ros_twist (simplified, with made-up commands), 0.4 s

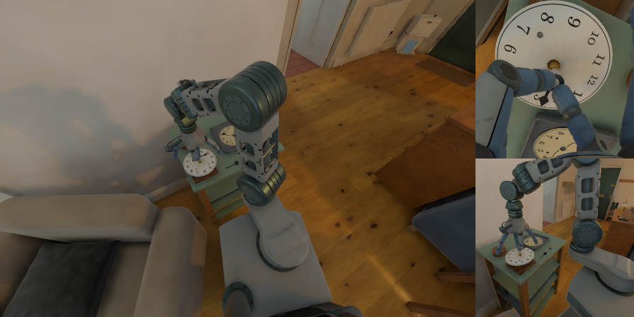R 451 248 125, 0 0 -100, 100 -7 0, 3, tips 0 -12 156, 98 0 156, 0 9 156, -98 0 156. Base. Camera 10 151 713, 55 -10 -83, -17 -98 0

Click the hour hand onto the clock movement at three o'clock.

twist: {linear: {x: 0.002, y: -0.001, z: -0.024}, angular: {x: 0.00, y: 0.00, z: -0.01}}
gripper: {position: 0.000}
thumb: {thumb_x: 0.000, thumb_y: 0.000, thumb_z: 0.000}
index: {index_x: 0.000, index_y: 0.000, index_z: 0.000}
middle: {middle_x: 0.000, middle_y: 0.000, middle_z: 0.000}
ring: {ring_x: 0.000, ring_y: 0.000, ring_z: 0.000}
cmd_vel: {linear: {x: 0.000, y: 0.000}, angular: {z: 0.000}}
